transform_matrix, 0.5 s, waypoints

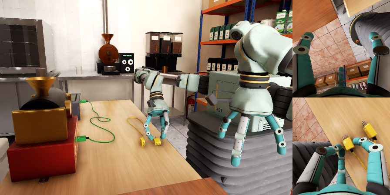R 390 -40 881, 8 55 -83, 33 -80 -50, 22, tips 0 -7 146, 37 22 147, -6 5 147. L 332 307 986, 0 0 -100, 0 -100 0, 142, tips 0 82 147, 71 -41 147, -71 -41 147. Base. Camera 724 638 1209, -35 -91 -22, -93 36 1
right matrix: 0.941 0.329 0.080 0.390 0.234 -0.804 0.547 -0.040 0.244 -0.496 -0.833 0.881; gripper: 0.022; thumb: 0.000 -0.007 0.146; index: 0.037 0.022 0.147; middle: -0.006 0.005 0.147
left matrix: 1.000 0.000 -0.002 0.332 0.000 -1.000 -0.002 0.307 -0.002 0.002 -1.000 0.986; gripper: 0.142; thumb: 0.000 0.082 0.147; index: 0.071 -0.041 0.147; middle: -0.071 -0.041 0.147
base: 0.000 0.000 0.000

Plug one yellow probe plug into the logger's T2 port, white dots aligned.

right matrix: 0.951 0.278 0.134 0.391 0.159 -0.814 0.559 -0.039 0.264 -0.511 -0.818 0.866; gripper: 0.020; thumb: 0.000 -0.006 0.146; middle: -0.005 0.004 0.146
left matrix: 1.000 0.000 -0.002 0.332 0.000 -1.000 -0.001 0.307 -0.002 0.001 -1.000 0.986
